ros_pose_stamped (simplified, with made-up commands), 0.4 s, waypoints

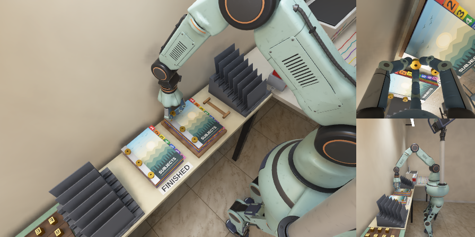R 485 126 95, 1 0 -100, -100 7 -1, 19, tips 0 -17 147, 15 9 146, -16 9 146. Base. Camera 59 434 803, 45 -35 -82, -68 -73 -6
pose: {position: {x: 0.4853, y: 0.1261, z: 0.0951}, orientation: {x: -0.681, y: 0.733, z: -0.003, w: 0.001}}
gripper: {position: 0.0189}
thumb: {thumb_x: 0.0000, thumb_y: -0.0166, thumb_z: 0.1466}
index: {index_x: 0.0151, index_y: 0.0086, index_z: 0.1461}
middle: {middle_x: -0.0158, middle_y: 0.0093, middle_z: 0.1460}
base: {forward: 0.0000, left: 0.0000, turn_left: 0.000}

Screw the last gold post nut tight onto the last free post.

pose: {position: {x: 0.4835, y: 0.1393, z: 0.0886}, orientation: {x: -0.716, y: 0.698, z: -0.002, w: 0.004}}
gripper: {position: 0.0044}
thumb: {thumb_x: 0.0000, thumb_y: -0.0120, thumb_z: 0.1443}
index: {index_x: 0.0077, index_y: 0.0043, index_z: 0.1432}
middle: {middle_x: -0.0097, middle_y: 0.0062, middle_z: 0.1431}
base: {forward: 0.0001, left: 0.0000, turn_left: 0.000}
